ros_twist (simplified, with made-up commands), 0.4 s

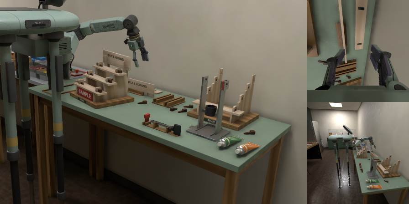R 697 -155 194, 34 -9 -94, 94 2 34, 71. Base. Camera -850 -1437 594, 76 57 -31, 62 -78 6

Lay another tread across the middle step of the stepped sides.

twist: {linear: {x: 0.085, y: 0.045, z: -0.072}, angular: {x: -0.03, y: 0.10, z: -0.03}}
gripper: {position: 0.075}
cmd_vel: {linear: {x: 0.000, y: -0.001}, angular: {z: 0.000}}
